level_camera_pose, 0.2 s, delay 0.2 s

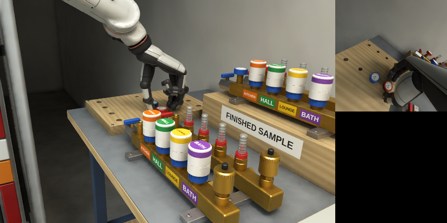R -12 288 851, 0 100 0, 87 0 50, 48, tips 21 32 177, 34 101 178, 9 101 178, -14 57 94, -31 55 85. Base. Camera 1202, 1 34 94, 100 -2 0
R497572463500600500587500550048t500500500i500500500m500500500r500500500l500500500 B500500500

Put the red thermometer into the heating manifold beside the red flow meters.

R497573463500600500587500550045t500503500i500498500m500497500r500500499
